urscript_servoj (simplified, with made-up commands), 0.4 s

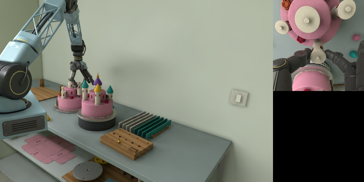R joints -36 45 19 89 -20 49 54, 561 558 198, 3 0 -100, 99 15 3, 26, tips 0 -26 175, 30 103 173, 0 23 177, -30 100 174. Torso joints 654. Base. Camera -15 -955 658, 56 77 -29, 82 -57 6
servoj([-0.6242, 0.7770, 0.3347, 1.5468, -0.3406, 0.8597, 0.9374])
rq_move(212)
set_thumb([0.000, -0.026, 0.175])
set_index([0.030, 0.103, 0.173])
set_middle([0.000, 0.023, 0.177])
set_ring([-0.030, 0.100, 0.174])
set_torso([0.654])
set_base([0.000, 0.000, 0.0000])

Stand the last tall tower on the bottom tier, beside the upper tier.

servoj([-0.6261, 0.7833, 0.3323, 1.5465, -0.3421, 0.8531, 0.9387])
rq_move(236)
set_thumb([0.000, -0.015, 0.171])
set_index([0.030, 0.108, 0.170])
set_middle([0.000, 0.003, 0.170])
set_ring([-0.030, 0.100, 0.175])
